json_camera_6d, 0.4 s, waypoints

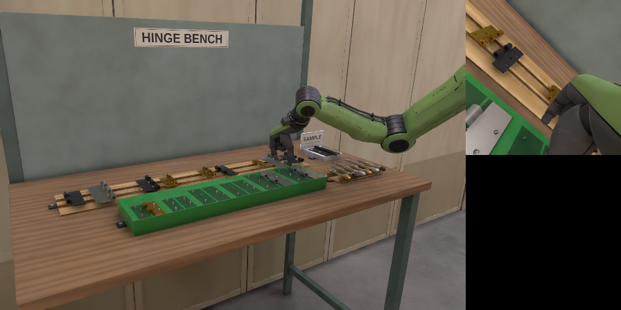R 155 12 1160, 10 93 36, -55 -26 80, 32, tips 15 13 124, 15 78 125, 6 44 74, -10 40 66. Base. Camera 431, 2 -96 -29
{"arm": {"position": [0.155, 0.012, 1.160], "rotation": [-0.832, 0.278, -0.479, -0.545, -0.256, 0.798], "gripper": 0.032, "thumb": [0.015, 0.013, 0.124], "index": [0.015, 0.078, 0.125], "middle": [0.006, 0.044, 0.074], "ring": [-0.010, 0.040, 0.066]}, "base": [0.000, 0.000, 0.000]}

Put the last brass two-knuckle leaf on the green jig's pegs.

{"arm": {"position": [0.026, -0.006, 1.206], "rotation": [-0.747, 0.210, -0.630, -0.664, -0.235, 0.709], "gripper": 0.035, "thumb": [0.015, 0.012, 0.125], "index": [0.015, 0.082, 0.126], "middle": [0.006, 0.044, 0.075], "ring": [-0.010, 0.040, 0.066]}, "base": [0.000, 0.000, 0.000]}
